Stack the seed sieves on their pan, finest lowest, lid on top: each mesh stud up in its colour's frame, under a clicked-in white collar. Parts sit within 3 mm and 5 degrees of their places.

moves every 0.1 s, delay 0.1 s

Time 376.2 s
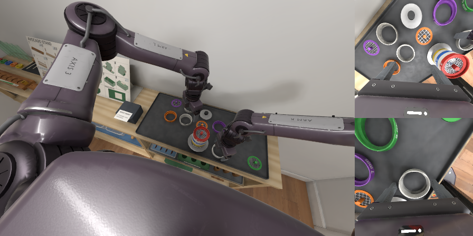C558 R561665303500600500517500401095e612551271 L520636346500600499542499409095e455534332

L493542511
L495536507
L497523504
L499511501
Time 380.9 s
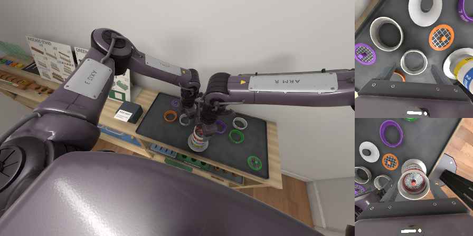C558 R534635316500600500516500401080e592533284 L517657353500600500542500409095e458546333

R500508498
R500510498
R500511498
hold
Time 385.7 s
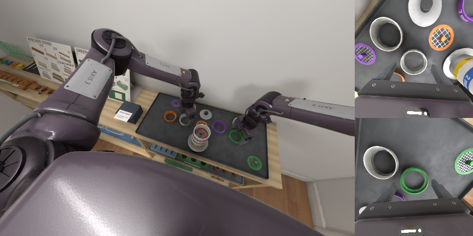C558 R590661324500600500516500401095e614547269 L517657353500600500542500409095e458546333

R500509498e500513502
R500505499e499510500
Re499507501
R499500499
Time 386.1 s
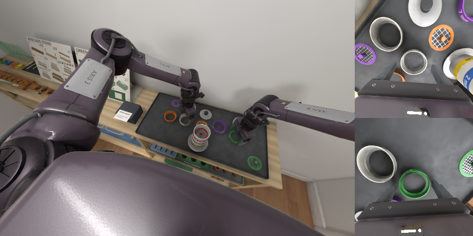C558 R590665324500600500516500401095e614551269 L517657353500600500542500409095e458546333

hold
hold
R499499499500500500477
hold
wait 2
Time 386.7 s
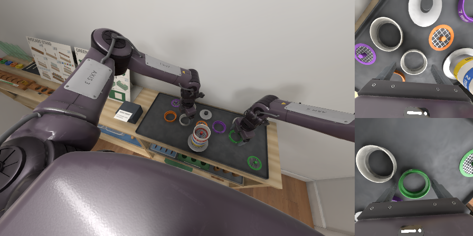C558 R590665324500600500516500401092e614552269 L517657353500600500542500409095e458546333

hold
hold
R498493499500500500492
R495481499
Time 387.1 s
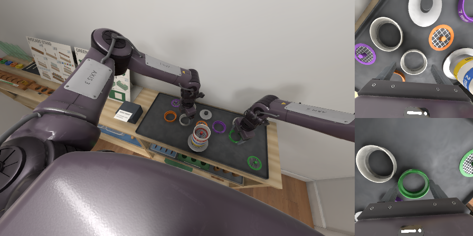C558 R590665324500600500516500401079e614552269 L517657353500600500542500409095e458546333

R489468498
R481459496
R473455495e497478501
R468455495e494479504
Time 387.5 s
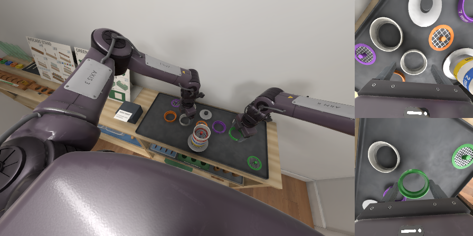C558 R585653324500600500516500401079e616546267 L517657353500600500542500409095e458546333

R464457495e492481506
R461460494e488481509
R457465493e485483512
R453470493e478479516
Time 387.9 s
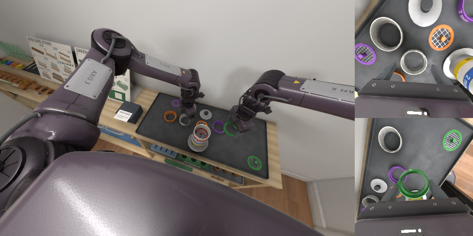C558 R570634322500600500516500401079e613536268 L517657353500600500542500409095e458546333

R449478493e474481519
R446487492e471491522
R448495492e472499522
R454500493
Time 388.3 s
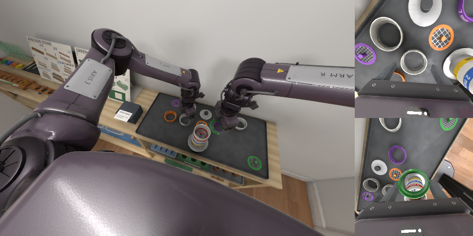C558 R549625319500600500516500401079e603529276 L517657353500600500542500409095e458546333

R466501495
R482501496
R493500498
hold
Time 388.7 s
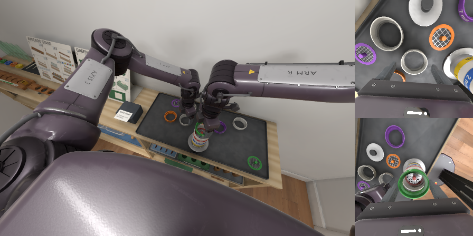C558 R534625317500600500516500401079e594530282 L517657353500600500542500409095e458546333

hold
hold
hold
hold
hold
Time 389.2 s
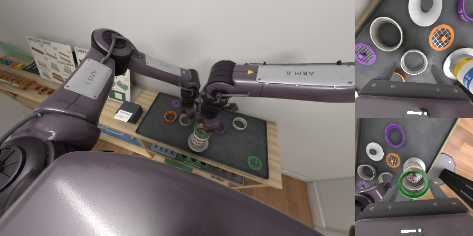C558 R533625317500600500516500401079e593530282 L517657353500600500542500409095e458546333

R501500498
hold
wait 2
R501505498
R501510497
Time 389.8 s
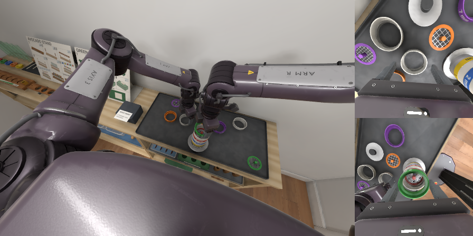C558 R534625317500600500516500401079e594530282 L517657353500600500542500409095e458546333

R500511498
R500508499
R500506499
R500505499
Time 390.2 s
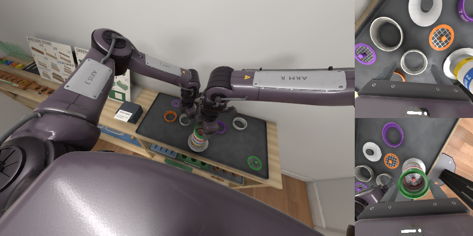C558 R534630316500600500516500401079e593533283 L517657353500600500542500409095e458546333

R500504498
R500503498
hold
hold
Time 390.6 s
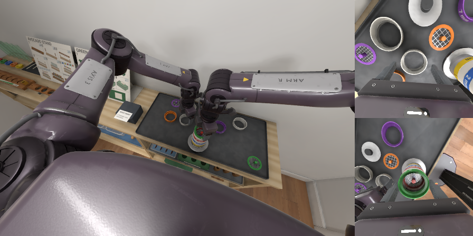C558 R534631316500600500516500401079e593534284 L517657353500600500542500409095e458546333

R500501499500500500516
hold
R500500498
hold
R500498499
R500497499
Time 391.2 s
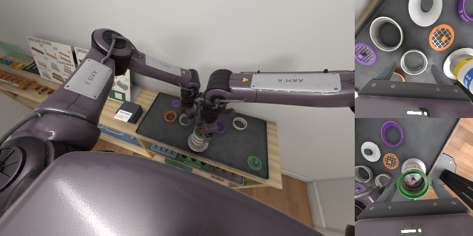C558 R534632316500600500516500401095e593534284 L517657353500600500542500409095e458546333

R500496499
R500494499
R501490498
R503487497
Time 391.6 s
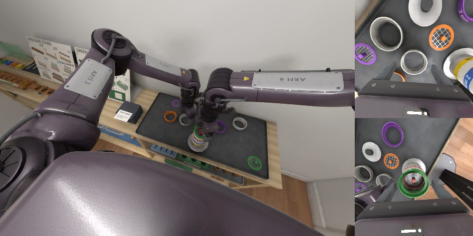C558 R534630316500600500516500401095e594533283 L517657353500600500542500409095e458546333

R512487494
R523490490e519492485
R534495486e527494479
R541499482e532498474
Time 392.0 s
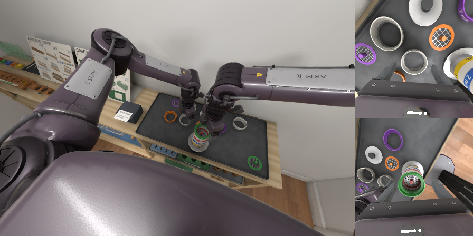C558 R539625314500600500516500401095e599530279 L517657353500600500542500409095e458546333

R546506480e534503470
R548513480e533507468
R548519481e531510467
R547522481e528513467
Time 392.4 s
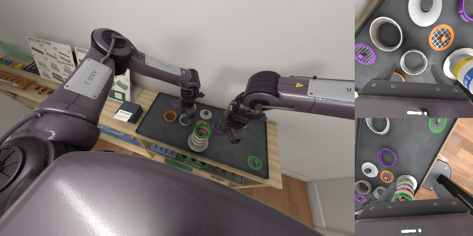C558 R558627307500600500516500401095e613530266 L517657353500600500542500409095e458546333

R545525480e524514468
R544526481e520515469
R544527482e519520467
R543528482e517523466
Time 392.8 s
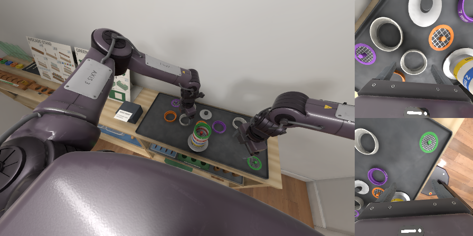C558 R579639298500600500516500401095e624536251 L517657353500600500542500409095e458546333

R542528482e513524468
R540526483e510521470
R535523485e507517474
R528519488e504514481
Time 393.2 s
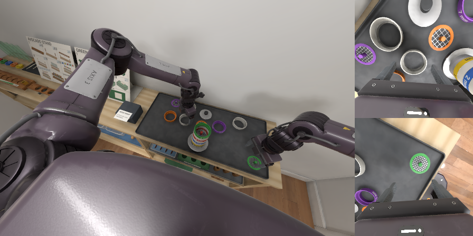C558 R597651291500600500516500401095e631546235 L517657353500600500542500409095e458546334

R517511493e502509490
R508504497e501504497
hold
R499500499
